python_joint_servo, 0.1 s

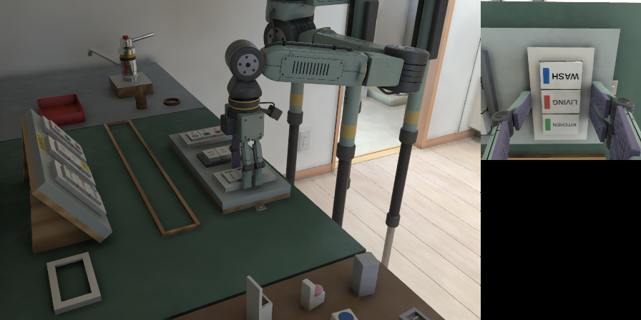R joints -107 89 82 121 -93 -97 -15, 510 300 50, 1 1 -100, 0 100 1, 69. Torso joints 611. Base. Camera 891 1087 540, -38 -80 -47, -90 43 0
arm.servo_j([-1.864, 1.554, 1.437, 2.118, -1.616, -1.692, -0.256])
arm.gripper.move(0.069)
torso.move(0.611)
base.move(0.000, 0.000, 0.000)

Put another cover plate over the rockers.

arm.servo_j([-1.866, 1.551, 1.434, 2.118, -1.623, -1.696, -0.255])
arm.gripper.move(0.079)
torso.move(0.610)
